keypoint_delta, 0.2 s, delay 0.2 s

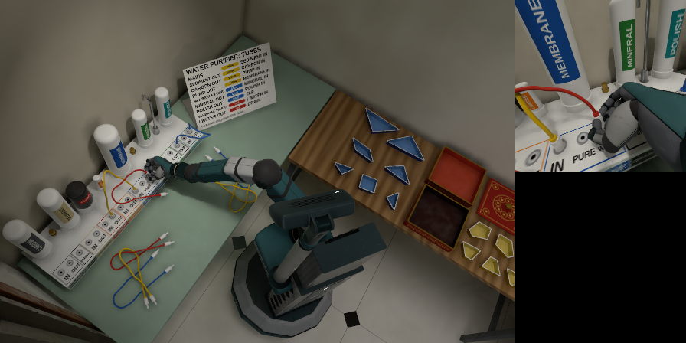R -292 1508 727, -73 61 -29, -37 0 93, 0, tips 19 33 107, 18 58 108, 5 34 92. Base. Camera 1580, 10 89 45, 99 -11 0

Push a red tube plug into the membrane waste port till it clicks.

R502508499499498501499498501t500515491i504485490m500502503 B500500500
